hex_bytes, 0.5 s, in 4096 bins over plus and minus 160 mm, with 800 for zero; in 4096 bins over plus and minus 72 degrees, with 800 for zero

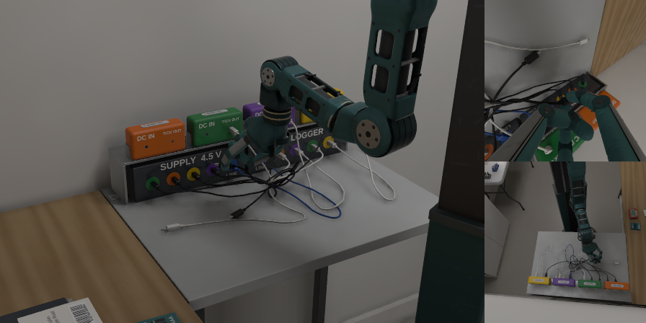R -24 626 1312, -66 73 18, -70 -68 19, 20, tips 0 29 106, 10 6 151, -13 7 152. Base. Camera 1563, 0 43 90, 100 0 0

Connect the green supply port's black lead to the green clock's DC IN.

66795C81D7FD5E7A2EF69800800800800800800800800800800800800
